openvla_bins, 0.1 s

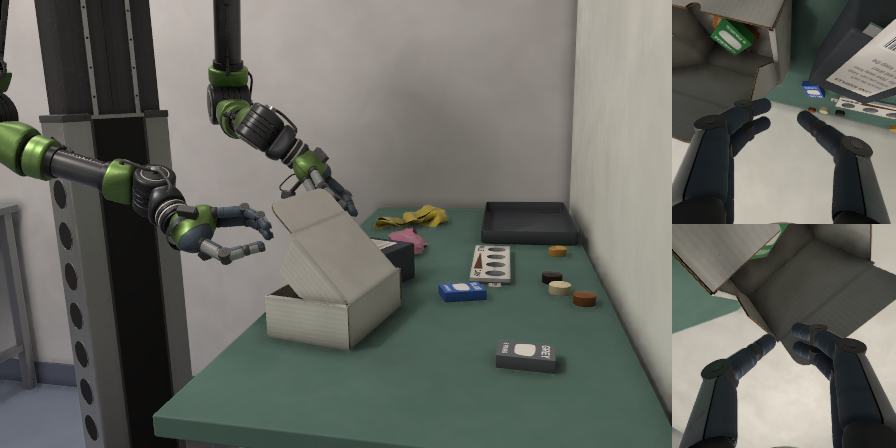R -124 22 973, 97 13 -22, 25 -72 65, 18, tips 0 -18 145, 12 17 146, -12 17 147. L 17 -29 1156, 58 70 -41, 53 6 84, 29, tips 0 24 145, 12 -22 146, -12 -22 147. Base. Camera 374, -4 -98 -20

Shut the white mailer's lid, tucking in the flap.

129 125 132 141 132 128 37 128 128 128 128 128 128 128 128 128 134 124 123 128 133 139 76 128 129 128 128 127 128 128 127 128 128 128 128
